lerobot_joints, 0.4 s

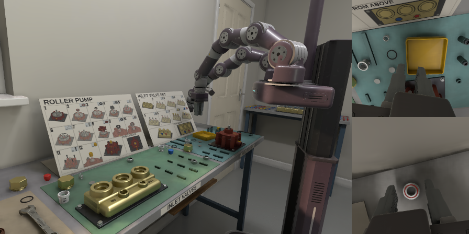R joints 25 75 36 24 -1 23 1, 593 -444 40, 33 -17 -93, -44 -90 0, 46. L joints -42 56 21 61 0 42 1, 434 -150 152, 0 0 -100, -67 -75 0, 19. Torso joints 883. Base. Camera 234 1084 378, 26 -94 -20, -96 -27 5
{"right_j1.pos": 25.4, "right_j2.pos": 74.7, "right_j3.pos": 36.2, "right_j4.pos": 23.9, "right_j5.pos": -1.0, "right_j6.pos": 23.0, "right_j7.pos": 1.2, "right_grip.pos": 49, "left_j1.pos": -42.3, "left_j2.pos": 56.1, "left_j3.pos": 20.7, "left_j4.pos": 61.3, "left_j5.pos": -0.2, "left_j6.pos": 41.8, "left_j7.pos": 0.6, "left_grip.pos": 21, "t1.pos": 883.1, "forward.pos": 0.0, "left.pos": 0.0, "turn_left.pos": 0.0}

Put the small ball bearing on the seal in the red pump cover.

{"right_j1.pos": 25.1, "right_j2.pos": 81.6, "right_j3.pos": 32.1, "right_j4.pos": 21.1, "right_j5.pos": -1.0, "right_j6.pos": 23.0, "right_j7.pos": 1.2, "right_grip.pos": 49, "left_j1.pos": -42.3, "left_j2.pos": 56.0, "left_j3.pos": 20.7, "left_j4.pos": 61.3, "left_j5.pos": -0.2, "left_j6.pos": 41.8, "left_j7.pos": 0.6, "left_grip.pos": 21, "t1.pos": 883.1, "forward.pos": 0.0, "left.pos": 0.0, "turn_left.pos": 0.0}
